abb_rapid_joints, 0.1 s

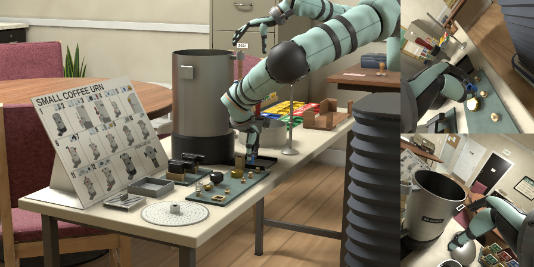R joints 62 52 -47 109 66 -72 80, 553 -92 339, 18 31 -93, 95 20 25, 81, tips 13 -10 103, 18 89 104, 3 90 105. L joints 45 61 -70 96 111 -44 -44, 413 201 68, 1 0 -100, -16 99 0, 11, tips 12 -27 104, 20 -50 105, 6 -51 105. Torso joints 308. Base. Camera -260 1742 548, 46 -85 -24, -88 -48 0
T_ROB_R: MoveAbsJ [61.5,51.8,-46.6,109.2,65.8,-71.8,79.8], vmax, fine, tool0;
T_ROB_R: g_MoveTo 80.6;
T_ROB_R: Set_thumb [12.6,-10.4,103.3];
T_ROB_R: Set_index [17.8,89.0,104.3];
T_ROB_R: Set_middle [3.4,89.6,105.3];
T_ROB_L: MoveAbsJ [45.3,61.1,-70.1,95.8,111.0,-43.7,-43.8], vmax, fine, tool0;
T_ROB_L: g_MoveTo 10.6;
T_ROB_L: Set_thumb [12.5,-27.2,104.1];
T_ROB_L: Set_index [19.7,-50.1,105.0];
T_ROB_L: Set_middle [5.7,-50.7,104.6];
Set_torso [308.4];
Set_base [0.0,0.0,0.0];

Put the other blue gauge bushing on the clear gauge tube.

T_ROB_R: MoveAbsJ [61.6,51.8,-46.6,109.2,65.9,-71.8,79.8], vmax, fine, tool0;
T_ROB_R: Set_thumb [12.6,-10.3,103.3];
T_ROB_L: MoveAbsJ [51.0,63.0,-70.3,100.2,111.4,-46.6,-36.1], vmax, fine, tool0;
T_ROB_L: g_MoveTo 0.0;
T_ROB_L: Set_thumb [13.5,-38.2,101.1];
T_ROB_L: Set_index [18.8,-44.1,104.0];
T_ROB_L: Set_middle [5.5,-46.9,103.1];
Set_torso [307.5];
Set_base [0.0,0.1,0.0];
